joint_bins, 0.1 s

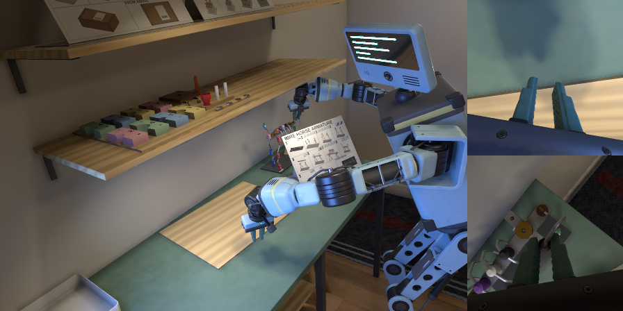R joints 112 65 -82 73 -117 86 69, 575 -610 249, 23 -39 -89, -87 -48 -2, 15. L joints 114 41 -116 72 109 -54 148, 614 294 76, 14 -23 -96, 82 57 -1, 20. Torso joints 443. Base. Camera 288 1367 916, 31 -86 -40, -95 -28 -12

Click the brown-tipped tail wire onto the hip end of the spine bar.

127 124 128 119 125 125 128 0 128 128 128 128 128 128 128 47 128 128 128 128
